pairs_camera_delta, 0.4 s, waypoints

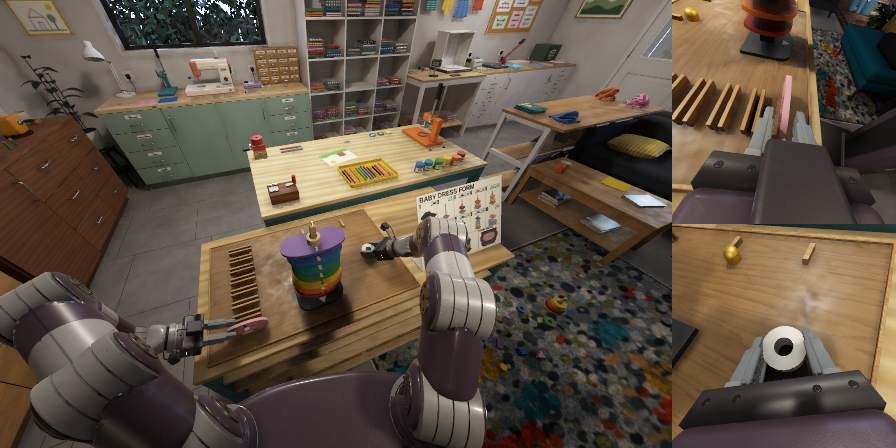R 133 106 934, -60 13 79, 62 -54 56, 51. L -315 316 670, 83 11 55, 36 64 -68, 30. Base. Camera 757, 0 -72 -69

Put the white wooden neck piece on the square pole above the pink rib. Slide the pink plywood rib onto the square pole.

R: position x=+0 y=+0 z=+0 rotation rx=-0.5 ry=-0.6 rz=-0.2 grip=-10 | L: rotation rx=+0.7 ry=+0.2 rz=+0.2 grip=-30
